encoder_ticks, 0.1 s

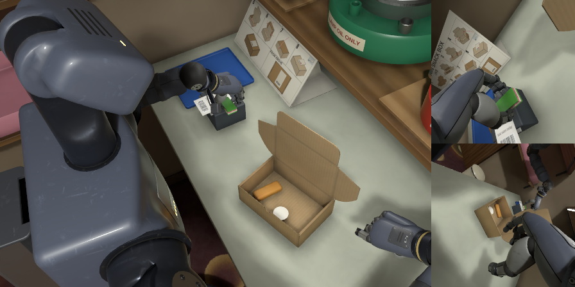R joints 37 26 -29 79 87 -94 -111, 523 -129 177, 24 36 -90, -66 74 12, 47, tips 15 5 124, 15 89 125, 6 44 74, -10 41 66, -22 39 60. L joints -24 39 15 120 20 -65 10, 396 450 126, -2 26 -97, -100 -7 0, 29, tips 16 -23 124, 24 -67 125, 7 -66 125, -10 -41 59, -22 -40 54. Torso joints 827. Base. Camera 124 -419 1064, 15 61 -78, 93 -35 -10
2465,2347,1723,2945,3043,975,784,47,15,5,124,15,89,125,6,44,74,-10,41,66,-22,39,60,1780,2492,2216,3410,2281,1311,2165,29,16,-23,124,24,-67,125,7,-66,125,-10,-41,59,-22,-40,54,827,0,0,2048

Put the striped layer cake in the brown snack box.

2465,2347,1723,2945,3043,975,784,46,15,5,124,16,89,125,6,44,74,-10,41,65,-21,39,60,1720,2493,2194,3481,2292,1346,2126,13,15,-28,123,24,-66,125,6,-63,124,-10,-41,59,-21,-41,55,827,0,0,2048
